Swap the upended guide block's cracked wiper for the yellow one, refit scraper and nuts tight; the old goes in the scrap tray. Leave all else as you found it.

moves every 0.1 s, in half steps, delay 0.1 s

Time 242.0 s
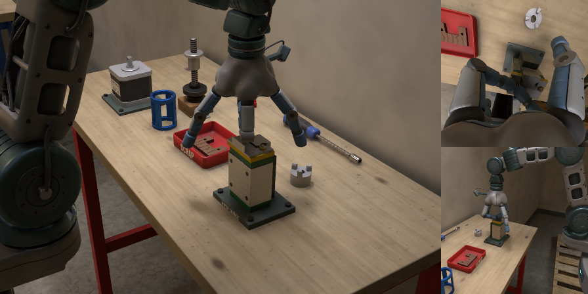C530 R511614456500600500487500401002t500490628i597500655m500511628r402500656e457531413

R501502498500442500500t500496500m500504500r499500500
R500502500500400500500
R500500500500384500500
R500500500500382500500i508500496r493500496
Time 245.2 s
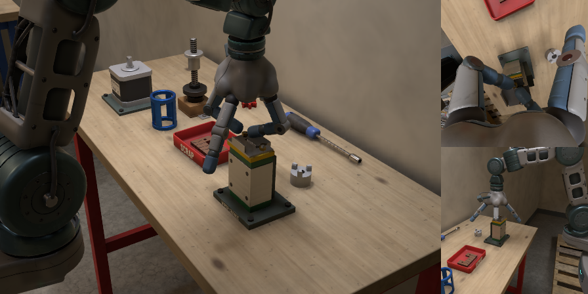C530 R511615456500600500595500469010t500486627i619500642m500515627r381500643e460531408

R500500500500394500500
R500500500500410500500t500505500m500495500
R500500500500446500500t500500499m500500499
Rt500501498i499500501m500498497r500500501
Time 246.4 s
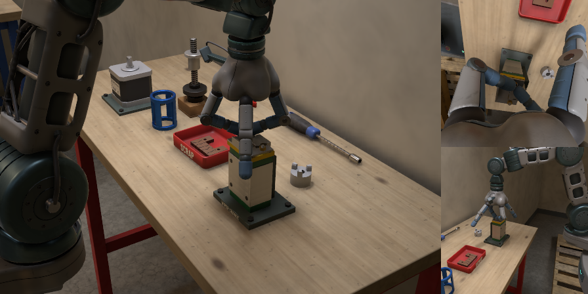C530 R511615456500600500597500476002t500490627i614500646m500511627r386500646e460532409

R500500500500618500500t500504496i493500505m500493494r507500505
R500500500500618500500t500505496i493500505r507500504
R500500500500618500500r507500504
R500500500500616500500
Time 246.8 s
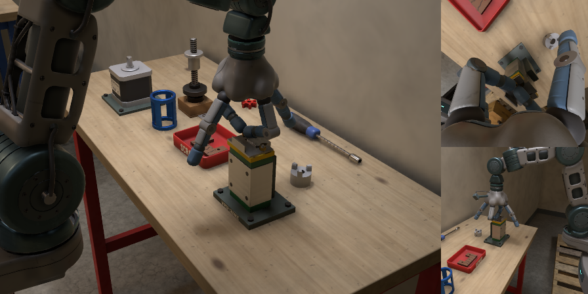C530 R511615456500600500552500415002t500490627i608500651m500511627r393500651e459531411

R500500500500606500500t500504497i499500500m500494495
Rt500501499i501500499m500498498r499500500
R501500498500498500500t500499500i502500499m500501500r497500498
R501500498500442500500t500496500m500504500
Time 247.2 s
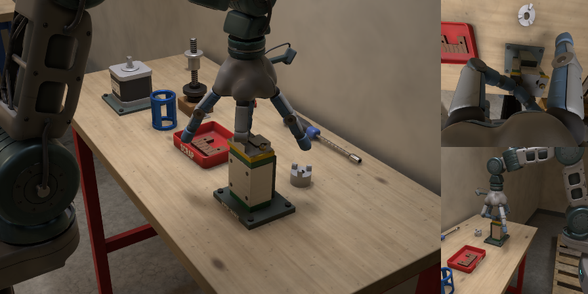C530 R511615456500600500486500401002t500490627i605500653m500511627r397500653e457531413

R500500500500402500500
R500500500500384500500i501500499m500503500r498500499
R500500500500382500500i506500496r490500494e512502483
R500500500500382500500i513500490r488500492
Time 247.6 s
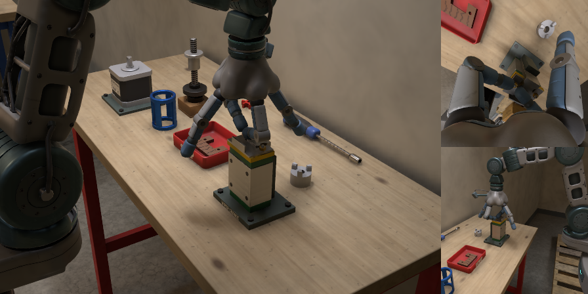C530 R511615456500600500555500417009t500486627i607500651m500514627r394500651e459531410

R501500498500382500500i512500491r486500490
R500500500500382500500i507500494r490500492
R499500502500384500500t500505500i508500493m500495500r492500493
R500500500500394500500
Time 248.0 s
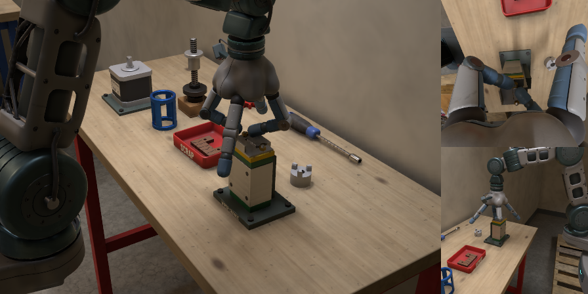C530 R511615456500600500600500490009t500486627i619500643m500514627r379500641e461532408

R500500500500410500500t500505500
R500500500500450500500t500501500m500499500
R500502500499494502500t500501498i499500500m500497497r501500500
R500502500500548500500i497500503r503500502
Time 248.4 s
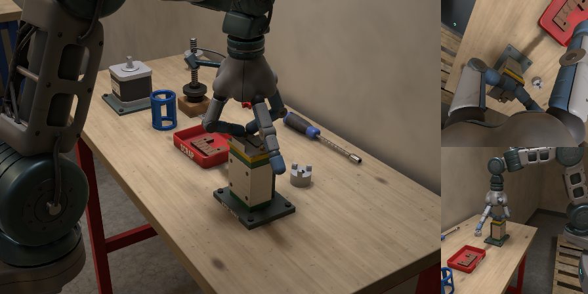C530 R511615456500600500591500541002t500490628i624500638m500511628r376500638e461532407

R500502500500590500500t500502498i495500504m500496497r505500504
R500500500500612500500i494500505r505500504
R500500500500616500500t500503498i493500505m500496497r504500504e496498505
R500500500500618500500i493500505m500495496r505500504
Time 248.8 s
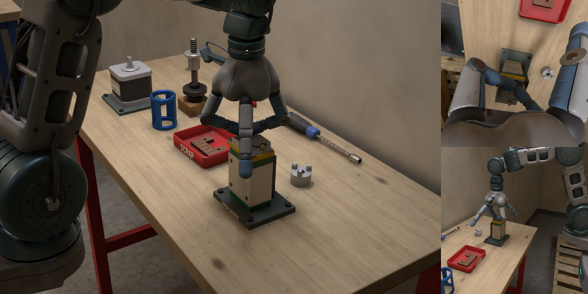C530 R511615456500600500599500486002t500490627i620500642m500511627r380500641e460532409

R500500500500618500500t500504497i493500505r506500505
R500500500500618500500i494500504m500494495r507500505
R500500500501616498500i494500504r507500505
R500500500501616498500i494500504m500493494r507500505
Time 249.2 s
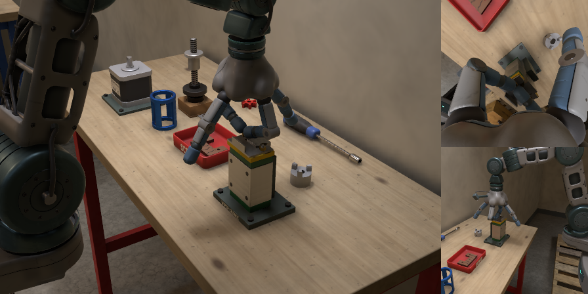C530 R511615456499600500552500415002t500490627i612500647m500511628r386500647e459531411

R500500500500606500500i496500502m500494495r505500503
R501500498500558500500t500501499i501500499m500498498r499500499
R501500498500500500500t500499500i504500498m500501500r496500497
R501500498500442500500t500496500m500504500r495500497
